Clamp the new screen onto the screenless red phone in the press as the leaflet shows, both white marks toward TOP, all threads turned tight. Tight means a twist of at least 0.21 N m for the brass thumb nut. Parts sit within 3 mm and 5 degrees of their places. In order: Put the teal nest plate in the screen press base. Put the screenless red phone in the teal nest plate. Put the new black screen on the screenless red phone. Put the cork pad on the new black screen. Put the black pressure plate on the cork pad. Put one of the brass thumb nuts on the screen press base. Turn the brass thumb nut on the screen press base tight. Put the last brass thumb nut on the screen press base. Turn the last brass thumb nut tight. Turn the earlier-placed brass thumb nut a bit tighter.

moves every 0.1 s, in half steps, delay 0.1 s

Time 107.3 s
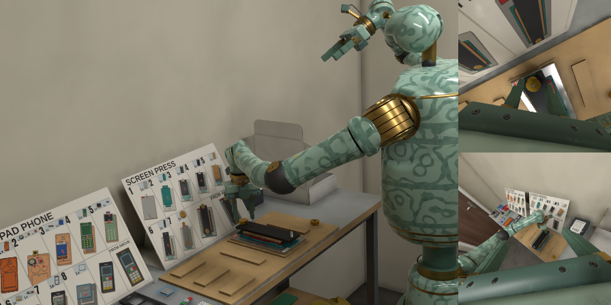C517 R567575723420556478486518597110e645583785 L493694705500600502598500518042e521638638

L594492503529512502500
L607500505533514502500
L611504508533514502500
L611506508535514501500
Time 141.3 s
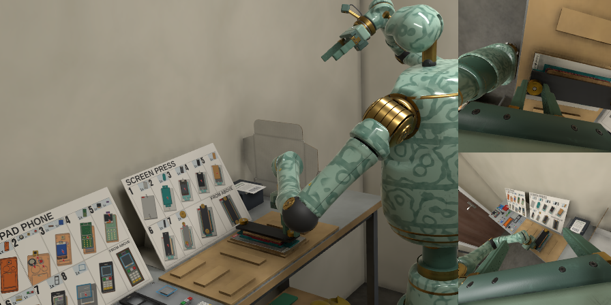C517 R567575723420556478486518597110e645583785 L528698676501600500426500567029e529651603

L500500500500566500500
L500500500502594499500e508508498
L500500500503606501500
L500500500501608502500
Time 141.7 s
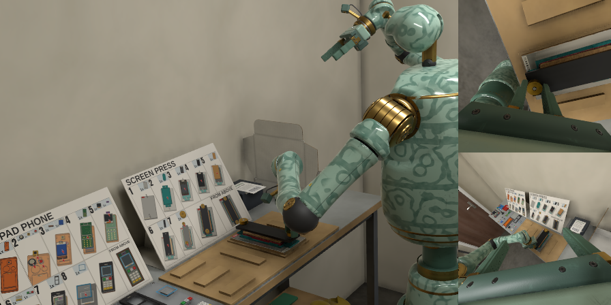C517 R567575723420556478486518597110e645583785 L528698676501600500474500597029e529651604

L500500500501608502500e504506500
L502500499500610500500
L502500499500610500500
L502500499503610501500e506506499
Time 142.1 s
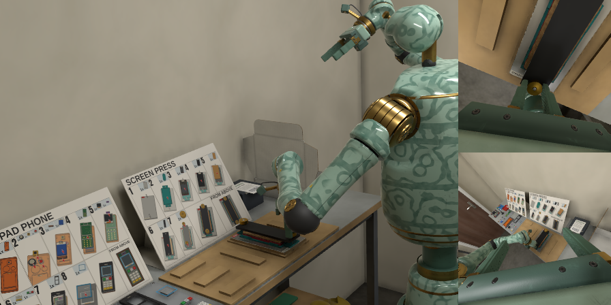C517 R567575723420556478486518597110e645583785 L528698676500600500554500584028e530652604

L502500499503610501500
L502500499500608500500e506506499
L502500499500608500500
L499500498500610500500
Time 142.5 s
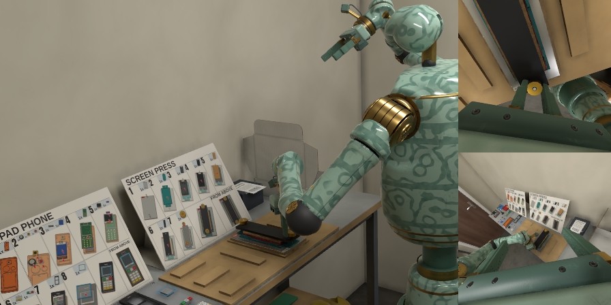C517 R567575723420556478486518597110e645583785 L528698676500600501598500517027e531653604

L499500498500610500500e504506500
L499500498500600500500
L499500498500562500500
L499500498500522500500
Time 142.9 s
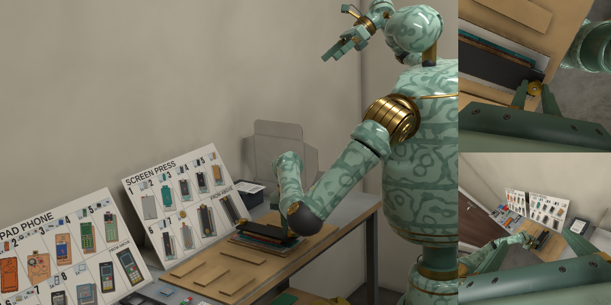C517 R567575723420556478486518597110e645583785 L528698676501600500583500445027e532654604

hold
hold
L499500498500494500511
L499500498500480500500
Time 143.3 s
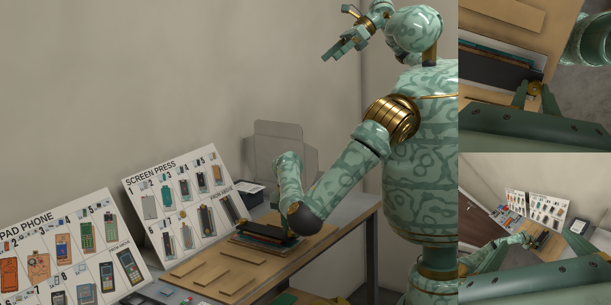C517 R567575723420556478486518597110e645583785 L528698676501600500581500441027e532654604

L500500500500444500500
L500498500500410500500e500500500
L502498499500394500500
L502500499500390500500
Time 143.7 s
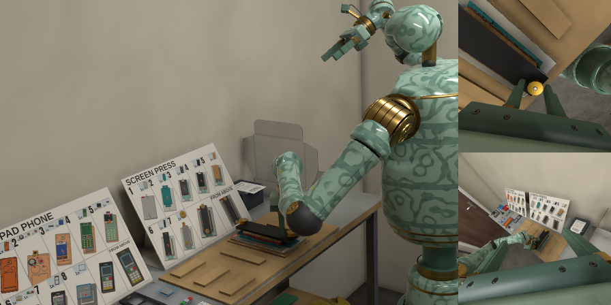C517 R567575723420556478486518597110e645583785 L528698676501600501599499487038e532654604

L500498500500390500500e497496499
L500498500500392500500
L503500501499392498500
L502500499499390498500e498498501
